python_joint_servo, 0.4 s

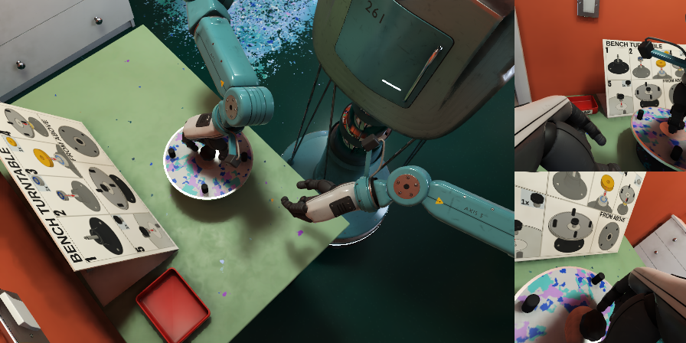R joints 57 22 -77 97 31 -112 129, 450 -144 115, -4 9 -99, 43 -89 -10, 31, tips 14 15 124, 15 79 125, 6 43 74. L joints 53 52 -93 124 -4 -39 126, 390 59 152, 3 -71 -71, -100 -4 0, 17, tips 16 -25 124, 15 -70 126, 7 -44 74. Torso joints 365. Base. Camera 666 201 899, -31 -28 -91, -73 68 4
right.servo_j([0.988, 0.388, -1.340, 1.691, 0.545, -1.958, 2.256])
right.gripper.move(0.031)
right.move_thumb(0.014, 0.015, 0.124)
right.move_index(0.015, 0.079, 0.125)
right.move_middle(0.006, 0.043, 0.074)
left.servo_j([0.924, 0.902, -1.623, 2.162, -0.075, -0.686, 2.208])
left.gripper.move(0.017)
left.move_thumb(0.016, -0.025, 0.124)
left.move_index(0.015, -0.070, 0.126)
left.move_middle(0.007, -0.044, 0.074)
torso.move(0.365)
base.move(0.000, 0.000, 0.000)

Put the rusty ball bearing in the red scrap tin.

right.servo_j([1.031, 0.398, -1.370, 1.712, 0.594, -1.965, 2.285])
right.move_thumb(0.015, 0.015, 0.124)
right.move_middle(0.006, 0.044, 0.074)
left.servo_j([0.927, 0.903, -1.623, 2.165, -0.072, -0.688, 2.207])
left.move_index(0.015, -0.069, 0.126)
left.move_middle(0.007, -0.043, 0.074)
torso.move(0.364)
